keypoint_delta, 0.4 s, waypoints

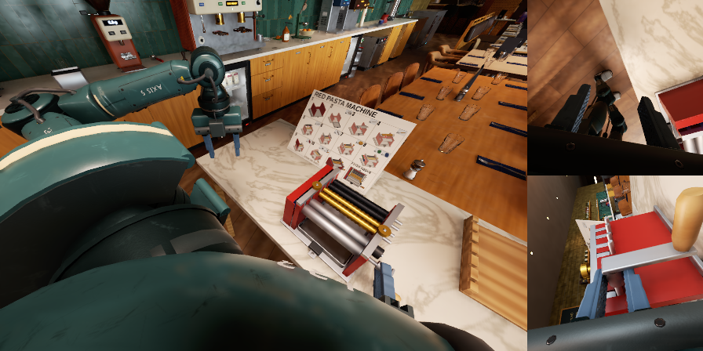R 279 454 123, 40 4 92, -1 100 -4, 21. L -109 309 389, 0 100 -1, 99 0 12, 60. Base. Head 48 46. Camera 571, 0 72 69, 100 0 0

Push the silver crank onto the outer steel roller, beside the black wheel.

R493500508499521498500479500 L500500499 B500500500 E499500
